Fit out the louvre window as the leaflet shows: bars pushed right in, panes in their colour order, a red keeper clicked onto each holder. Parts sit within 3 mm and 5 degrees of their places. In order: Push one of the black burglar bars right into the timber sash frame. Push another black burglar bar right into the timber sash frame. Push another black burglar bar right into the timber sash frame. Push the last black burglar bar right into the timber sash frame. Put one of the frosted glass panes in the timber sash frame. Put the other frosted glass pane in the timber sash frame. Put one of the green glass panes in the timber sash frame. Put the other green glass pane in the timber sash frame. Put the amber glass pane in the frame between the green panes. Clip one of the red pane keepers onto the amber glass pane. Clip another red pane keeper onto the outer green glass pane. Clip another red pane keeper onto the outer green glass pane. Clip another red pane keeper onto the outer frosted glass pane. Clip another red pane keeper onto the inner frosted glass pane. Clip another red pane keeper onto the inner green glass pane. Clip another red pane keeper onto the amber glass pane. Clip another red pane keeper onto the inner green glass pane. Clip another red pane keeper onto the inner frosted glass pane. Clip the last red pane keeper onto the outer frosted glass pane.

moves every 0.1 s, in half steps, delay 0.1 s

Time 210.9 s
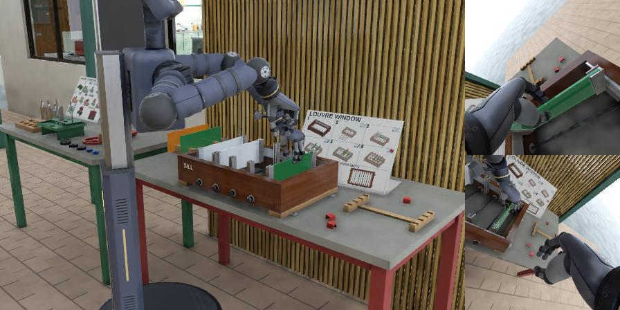C516 R533588602500600500581500559020t516529624i524564626m506565625r490540566l479539559e450560545 L551630677504600500428503569018t515470625i523437625m507437626r490460564l478460556e496552759

L461452566l500500502e466448568
L450476585e455462583
L447496592
L446504594
L446506594501498503500
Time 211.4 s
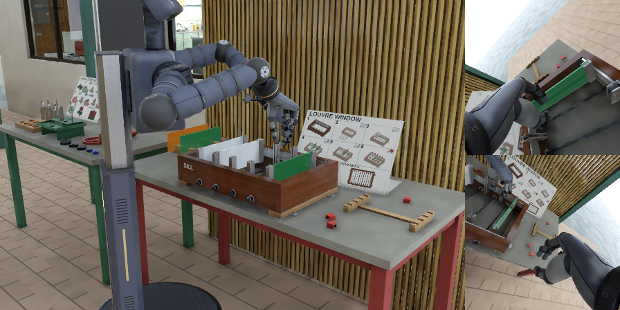C516 R533588603500600500581500559020t516529624i524564626m506565625r490540566l479539559e451561545 L541619694504600500428503569018t515470624i523437625m507437626r490460566l478460559e486542777

L444506593l501501501e431484578
L444506593
L446506594
L446506594
L446506594e407486559
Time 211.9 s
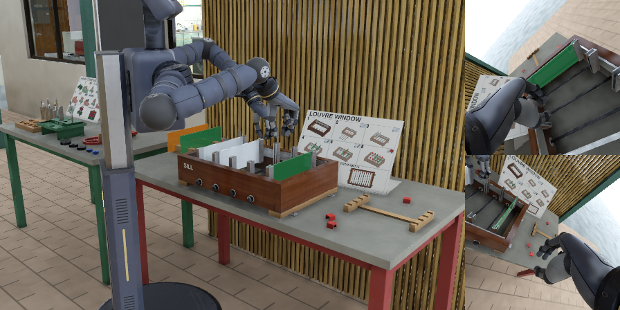C516 R533588602500600500581500559020t516529624i524564626m506565625r490540566l479539559e451561545 L526619720504600500427503568018t515470624i523437625m507437626r490460566l479461560e467541798

L447506592501500503500e402500554
L445504591e393518552
L445506591e387532545
L446506594e379536537
L446506594501500503500
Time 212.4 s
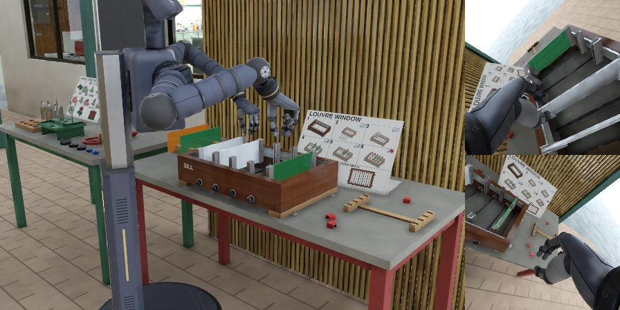C516 R533588602500600500581500559020t516529624i524564626m506565625r490540566l479539559e450560545 L511620745503600500427502568018t515470624i523437625m507437626r490460566l479461560e439544813

L446504594
L447506592
L447506592
L446506594501500503500
L448504595
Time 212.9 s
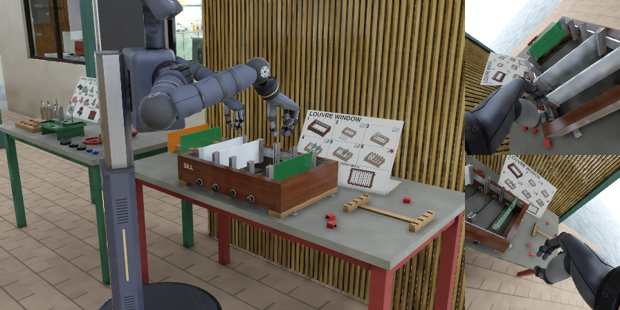C516 R533588602500600500581500559020t516529624i524564626m506565625r490540566l479539559e450560545 L498621768502600500427502568018t515470624i523437625m507437626r490460566l479461560e408552816

L448504593
L448506593
L446506594
L446504594e452518480
L446506594501500503500e462522482
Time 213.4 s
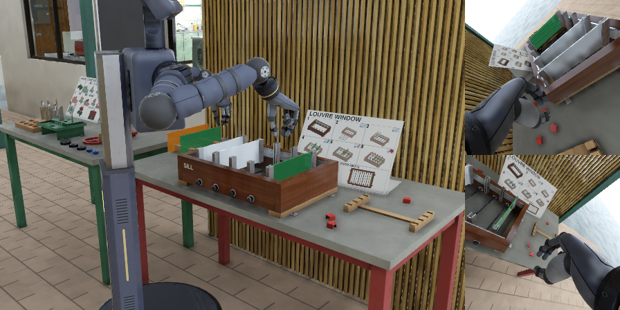C516 R533588602500600500581500559020t516529624i524564626m506565625r490540566l479539559e450560545 L482621795502600500427501568018t515470624i523437625m507437626r490460566l479461560e389557811

L448506593
L448506593
L446506594
L447508592501500503500
L451524588
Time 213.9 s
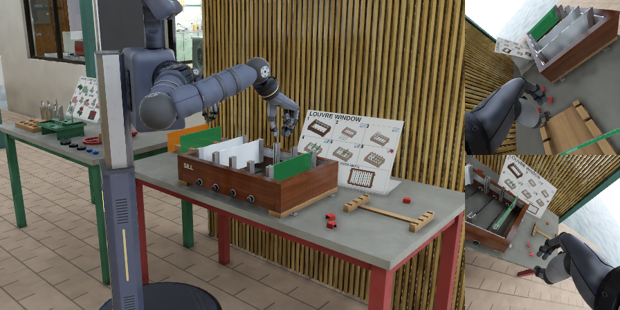C516 R533588603500600500581500559020t516529624i524564626m506565625r490540566l479539559e450560545 L467622821501600500427501568018t515470624i523437625m507437626r490460566l479461560e381561807

L457542579
L470564555
L485572528
L495548511
L499518502
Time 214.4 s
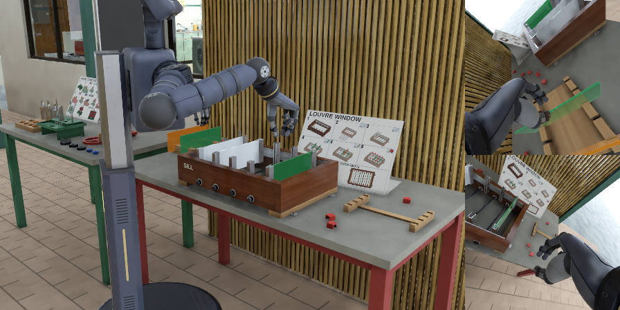C516 R533588603500600500581500559020t516529624i524564626m506565625r490540566l479539559e450560545 L457634838500600500427500568018t515470624i523437625m507437626r490460566l479461560e386559810

hold
hold
hold
hold
hold
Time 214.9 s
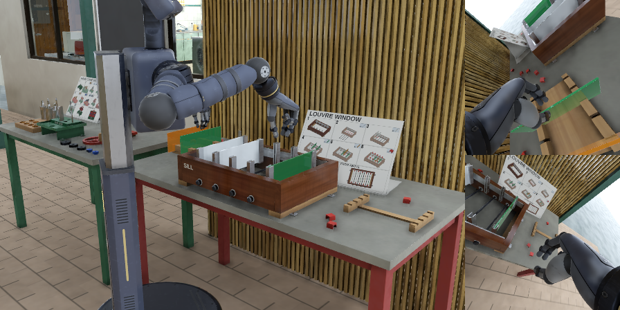C516 R533588603500600500581500559020t516529624i524564626m506565625r490540566l479539559e450560545 L457636838500600500427500568018t515470624i523437625m507437626r490460566l479461560e387558810

L503514503
L507526508498498499500
L508532506
L503530503
L500530500
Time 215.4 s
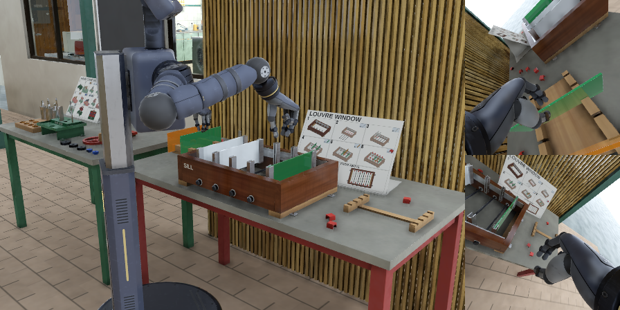C516 R533588603500600500581500559020t516529624i524564626m506565625r490540566l479539559e450560545 L458641839500600499426501567018t515470624i523437625m507437626r490460566l479461560e391557812

L500528500
L500518500
hold
hold
Lt500497501i501504500m500505500
Lt500496501i501505500m500506500
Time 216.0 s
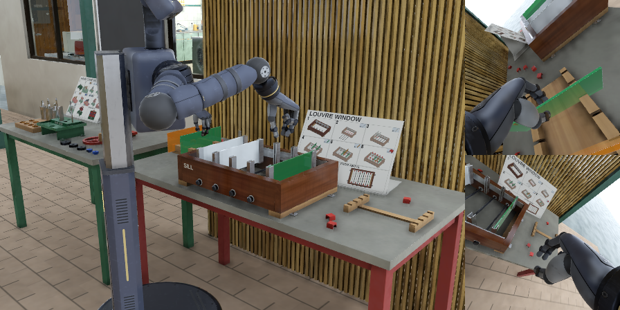C516 R533588603500600500581500559020t516529624i524564626m506565625r490540566l479539559e450560545 L458645839500600500426501567018t515470624i523437625m507437626r490460566l479461560e394557813

Lt500495500i500505500m500506500
Lt500494500i500506500m500506500
Lt500494500i500506500m500506500
Lt500495500i500506500m500506500
Lt500497498i499502499m499503498
